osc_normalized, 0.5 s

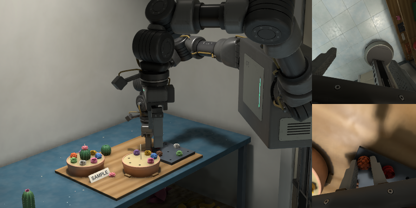R 429 -478 40, 0 0 -100, -20 -98 0, 26. L 487 400 451, 0 0 -100, 0 -100 0, 110. Camera 601 1545 897, -10 -95 -31, -99 11 -2

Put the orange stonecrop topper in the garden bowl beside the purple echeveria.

[0.036, 0.045, 0.195, 0.000, 0.000, 0.000, 0.57, 0.000, 0.000, 0.000, 0.000, 0.000, 0.000, -1.00]
